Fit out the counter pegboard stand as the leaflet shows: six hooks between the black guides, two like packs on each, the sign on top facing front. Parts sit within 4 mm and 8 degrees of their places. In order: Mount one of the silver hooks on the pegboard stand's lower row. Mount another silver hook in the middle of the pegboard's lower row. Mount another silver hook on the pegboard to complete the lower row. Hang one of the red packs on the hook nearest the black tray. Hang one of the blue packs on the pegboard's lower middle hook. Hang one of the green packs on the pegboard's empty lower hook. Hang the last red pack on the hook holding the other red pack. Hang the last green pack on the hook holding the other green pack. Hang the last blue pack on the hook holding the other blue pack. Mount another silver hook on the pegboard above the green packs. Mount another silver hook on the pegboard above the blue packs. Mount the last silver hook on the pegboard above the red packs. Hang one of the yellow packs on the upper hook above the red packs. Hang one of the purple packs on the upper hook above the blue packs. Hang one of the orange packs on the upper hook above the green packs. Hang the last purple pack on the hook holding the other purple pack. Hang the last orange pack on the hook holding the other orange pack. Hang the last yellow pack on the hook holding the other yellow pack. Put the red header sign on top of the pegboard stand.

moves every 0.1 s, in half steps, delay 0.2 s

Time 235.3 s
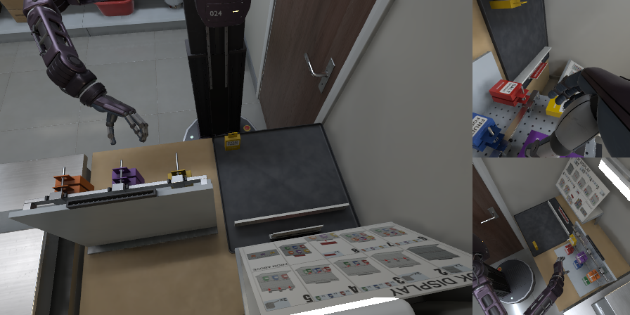C563 R437654341511570430599501516062t513502605i518577606m503577606r489577602l477578591e382610424

R601542554502498500500
R599542554504498499500e516512457
R601544554e525514448
R601542552502500500500e530526443
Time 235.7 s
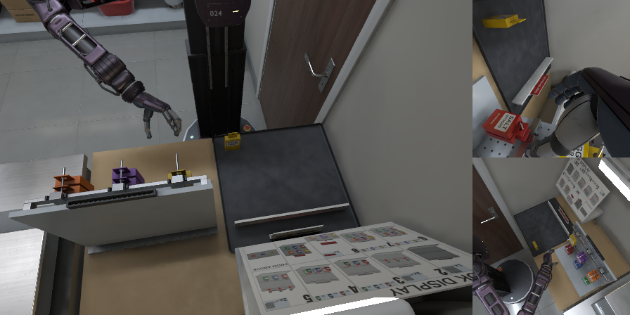C563 R459664353511572431599501517062t513502605i518577606m503577606r489577602l477578591e384613419

R601544554
R599544554502502500500
R599542554502502500500
R599540552502500500500
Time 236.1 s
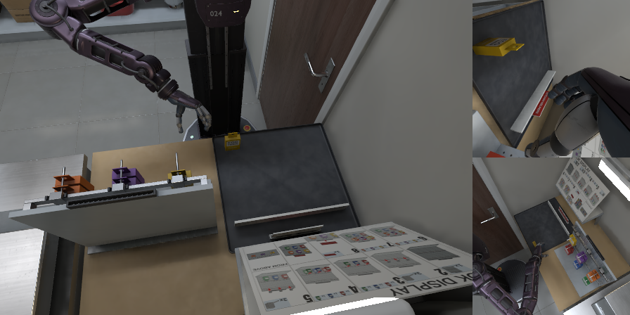C563 R479673364511573432599501517062t513502605i518577606m503577606r489577602l477578591e391621407

R599544552502500500500
R590554548502500500500
R573560540502500500500
R546558526
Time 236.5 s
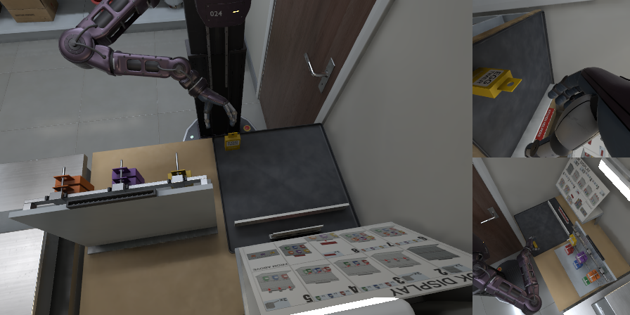C563 R497682373511574434599500516062t513502605i518577606m503577606r489577602l477578591e405637397

R522548513
R507528505
hold
hold
